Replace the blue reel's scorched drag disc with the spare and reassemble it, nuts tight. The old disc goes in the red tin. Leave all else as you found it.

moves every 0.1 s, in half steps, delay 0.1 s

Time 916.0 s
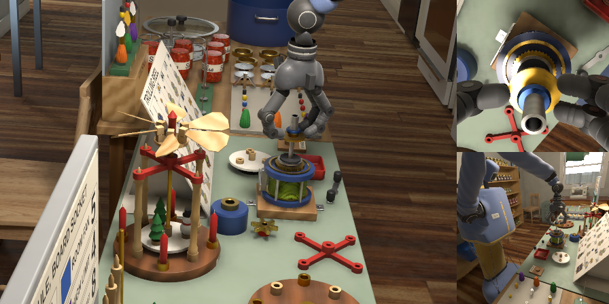C524 R545658628500600500588500547042t500467659i515531660m485532660e601531716

R502542499
R500546498
R500532498
R503516497
R503512497
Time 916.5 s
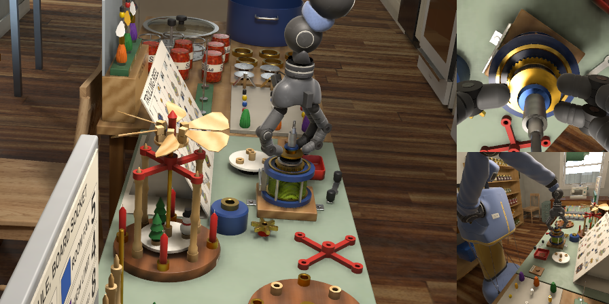C524 R545668628500600500588499547042t500467659i515532660m485532660e596537716

R502508499
hold
hold
hold
R501498496t500507497i500495498m500495498
Rt500500499i500499500m500499500
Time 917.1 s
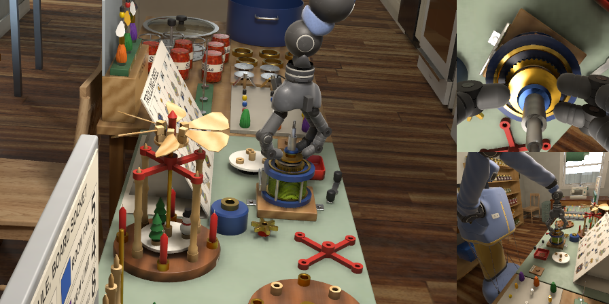C524 R545670628500600500588500547042t500467659i515531660m485532660e595538716

Rt500498500i500502500m500502500
R502494499t500497500i500503500m500503500
R502474499t500497500m500503501
R500448498m500501500
R497422495
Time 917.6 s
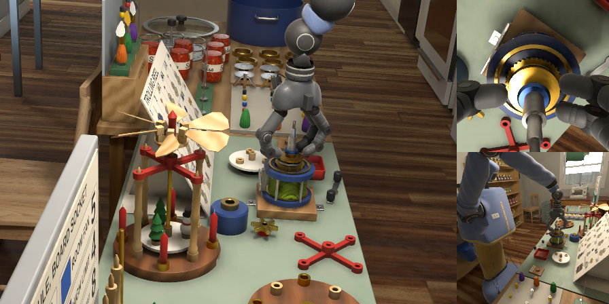C524 R545668628500600500588500547047t500464659i515534661m485534661e596537716

R492404490m500500499e535456490
R479410478500504500500e528462472
R465428468500514500500t500501500e510478459
R456464464500538500500
R454494461500562500500
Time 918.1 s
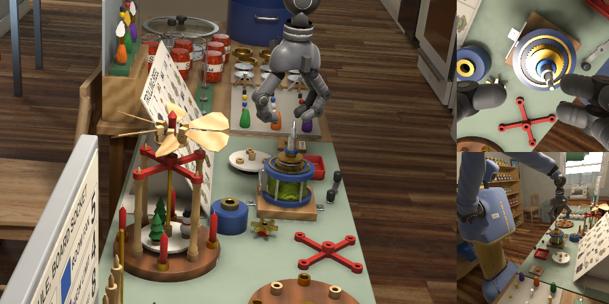C524 R540646624500600500590500543048t500463659i515534661m485534660e603528711

R458516464500576500500
R461526467500578500500
R465532468500576502500e454550470
R467538469501576502500e456550470
R468540471501576502500e455556474
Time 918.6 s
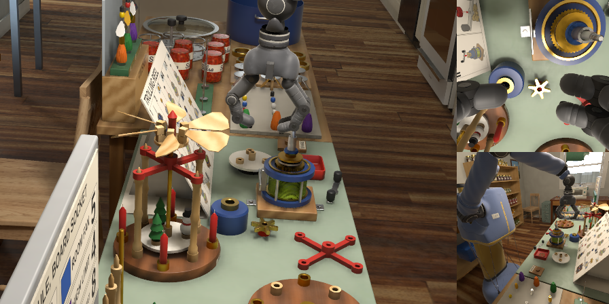C524 R528650615501600500598499478048t500464659i515534661m485534660e592538703

R468542471500572502500e456558476
R466550471500556502500e460558471
R463560468500536502500e462558463
R463574468500516500500e463560460
R464580470e465560460
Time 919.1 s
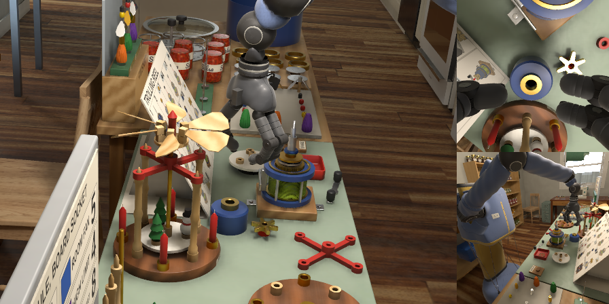C524 R519664608500600500570500428048t500464659i515534661m485534660e582553695

R475570477500500502500
R487550486
R497524495
R502506499
hold
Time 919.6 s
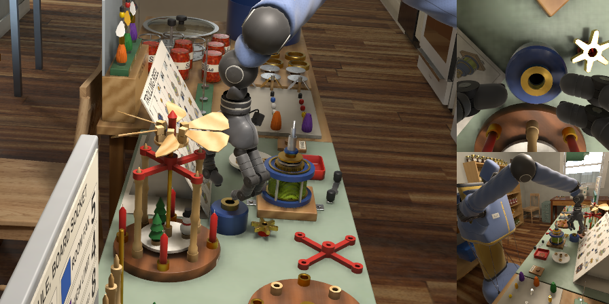C524 R512680603500600500568500427048t500464659i515534661m485534660e575564688

hold
R500498498
hold
hold
R501498496
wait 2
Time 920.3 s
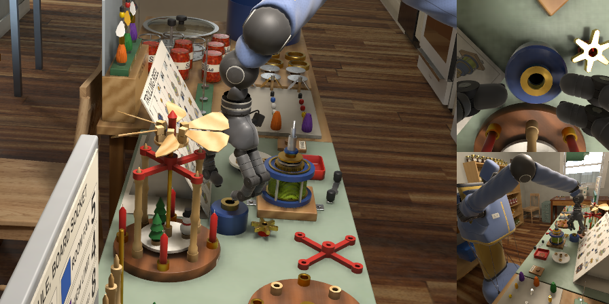C524 R512680603500600500568500427048t500464659i515534661m485534660e575564688

hold
R505518497
R507538496
R505540497
R502528499
R502514499
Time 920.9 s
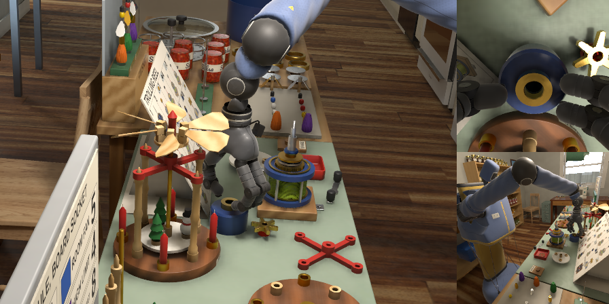C524 R513687602500600500568500427048t500464659i515534661m485534660e574568688

hold
hold
Rt500504500i500495500m500495500
hold
Ri500495500m500495500
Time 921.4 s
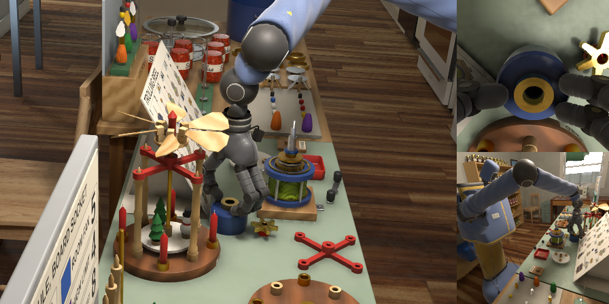C524 R513689602500600500568500427043t500466659i515532660m485532660e573569689

Rt500506499i500495500m500495500
Ri500495500m500495500
Rt500504500i500495500m500495500
Rt500498500i500495500m500495500
Rt500497500i500500499m500495500
Rt500502499i500498499m500499499
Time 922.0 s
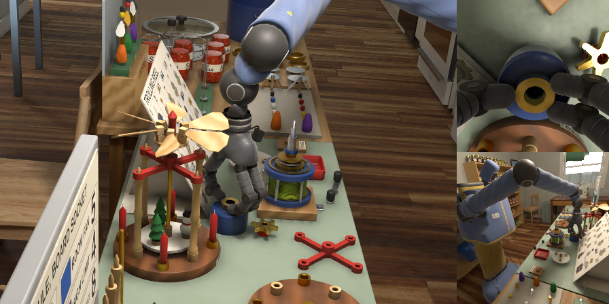C524 R513689602500600500568500427031t500471659i515525660m485524660e573569689

Rt500509497i500495498m500497498
Rt500511495i500493497m500495497
Rt500507497i500495498m500496498
R502492499t500507497i500493498m500495498
R502480499i500493497
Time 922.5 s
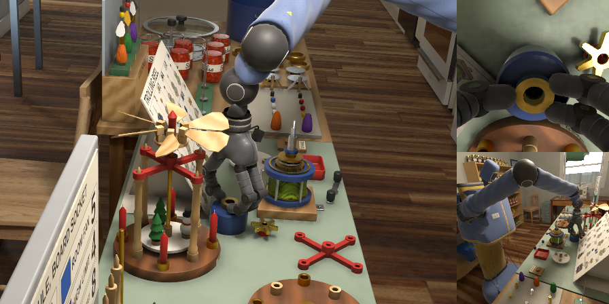C524 R513689603500600500568500427028t500473658i515524659m485523659e573569689

R502456499t500509497i500491497m500492497e512476495
R504432499i500490496e517462496
R509414504t500510496m500491497e522454502
R518404511t500512495i500489495m500490496e526448511
R526402519t500513495i500488495e533440517
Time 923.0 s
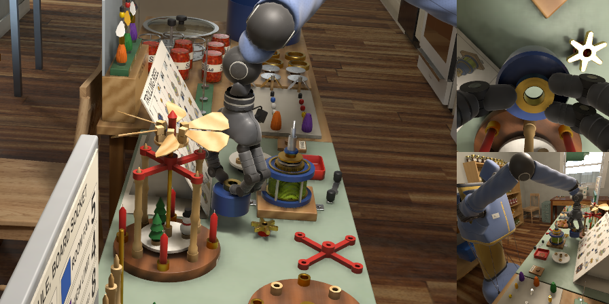C524 R514675603500600500568500427027t500473658i515523660m485523660e577560689

R533402523e546422516
R540406529m500489495e550422521
R545410532e545438532
R550414538e541450541
R554418541e546448545
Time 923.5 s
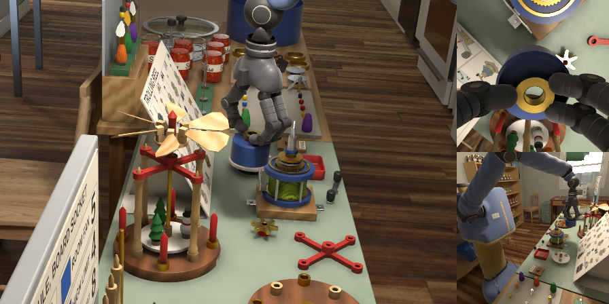C524 R523650610499600500568500427027t500474658i515524660m485523660e590541697

R559426544e562434539
R564430547e566436542
R564446547e551458550
R559468544
R541500533
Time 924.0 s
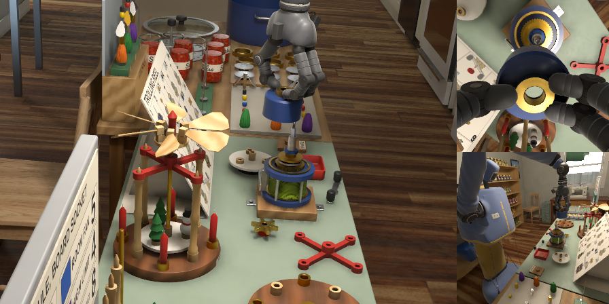C524 R539631623499600500568500427027t500474658i515524660m485523660e606525712

R523532516
R510554502
R504560499
R502560499e472530505
R502560499e474530504
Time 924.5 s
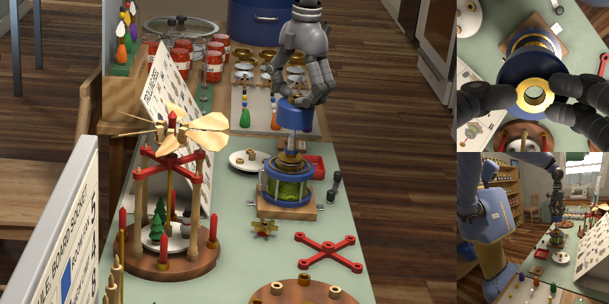C524 R545640628500600500568500427027t500474658i515524660m485523660e604529719

R505556497e474532504
R502548499t500512495i500487494e476530504
R500532498
R502514499
R503500497
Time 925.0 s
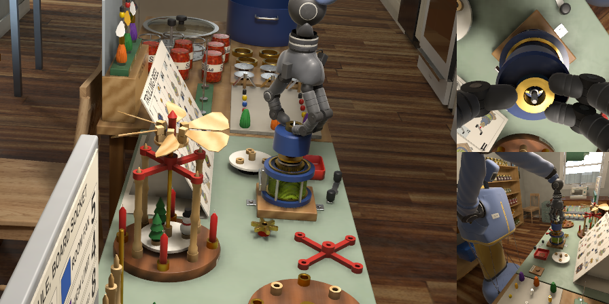C524 R545654628500600500568500427027t500474658i515524660m485523660e599535720

hold
hold
R500498498499500498500t500512494i500488495
R500500498497500495500
R500506498497500495500
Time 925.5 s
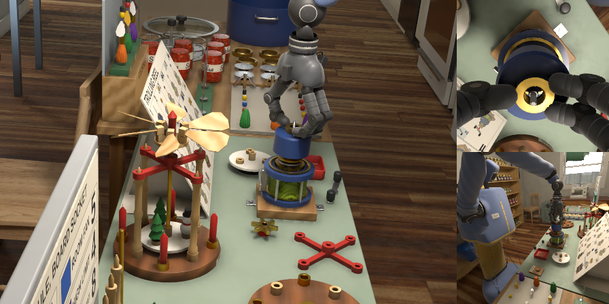C524 R545655628501600500568499427027t500474658i515524660m485523660e598536720

R500510498
R500514498
R503514497
R503514497
R502514499
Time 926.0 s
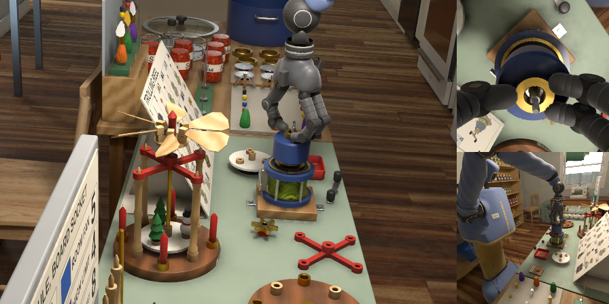C524 R545658628503600498568497427027t500474658i515524660m485523660e596539721

R502514499
R502512499
R500512498
R500512498
R502508499
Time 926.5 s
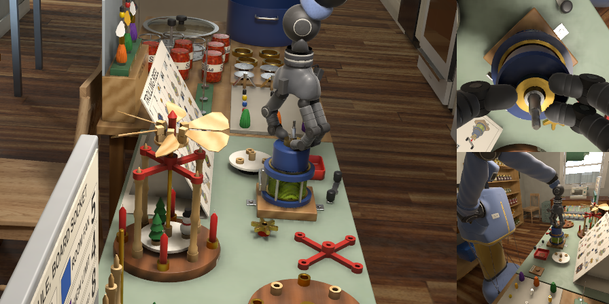C524 R545663628503600498568497427027t500474658i515524660m485523660e594541721

R502502499
hold
hold
R500498498
hold
hold
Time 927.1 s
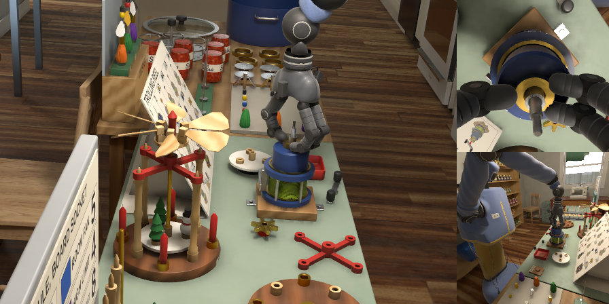C524 R545664628503600498568496427027t500474658i515524660m485523660e594542721

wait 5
Rt500509497i500491497m500492497
R503500497t500503499i500497499m500498499
Rt500499500i500501500m500501500
R503498497t500498500i500502500m500502500
R502480499501500504500t500497500i500503500m500503500
R501458496504500507500t500496500i500505500m500505500
